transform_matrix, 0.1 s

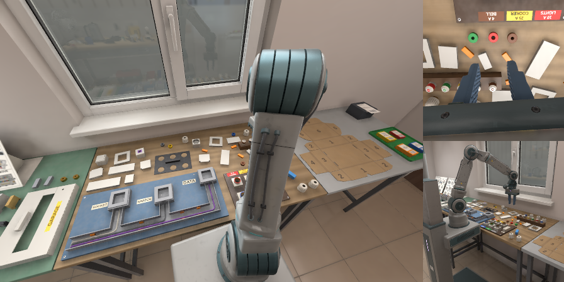R 429 -244 188, 0 0 -100, 0 100 0, 34. Base. Camera 1 125 684, 68 -22 -70, -31 -95 0
matrix: -1.000 0.000 -0.004 0.429 0.000 1.000 0.001 -0.244 0.004 0.001 -1.000 0.188; gripper: 0.034
base: 0.000 0.000 0.000

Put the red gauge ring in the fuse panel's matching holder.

matrix: -1.000 -0.001 -0.003 0.429 -0.001 1.000 0.001 -0.244 0.003 0.001 -1.000 0.163
